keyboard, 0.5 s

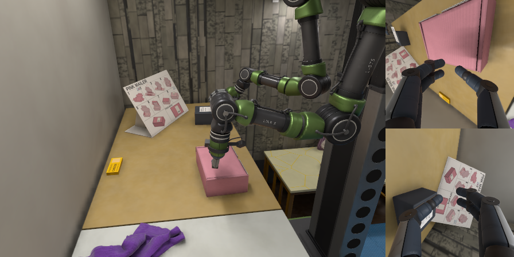R 91 487 1341, -93 36 -3, -34 -91 -24, 25, tips 0 -22 145, 12 20 147, -12 21 147. L 58 487 789, -6 76 64, -9 64 -77, 19, tips 0 19 146, 12 -18 147, -12 -18 146. Base. Camera 643, -2 43 90, 100 4 0

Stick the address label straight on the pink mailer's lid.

R> d56 f10 w70 k11 e4 j3 L> w1
